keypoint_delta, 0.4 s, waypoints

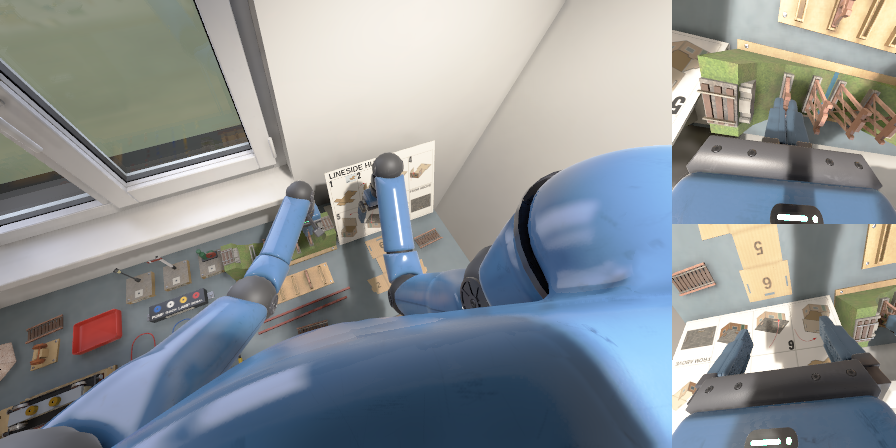R 132 726 447, 0 100 0, -93 0 -36, 94. L -101 814 426, 0 100 0, -92 0 -39, 6. Base. Camera 919, 0 87 49, 100 0 0

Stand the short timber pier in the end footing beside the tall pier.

R500500500 L500501500485500493514500507 B500500500
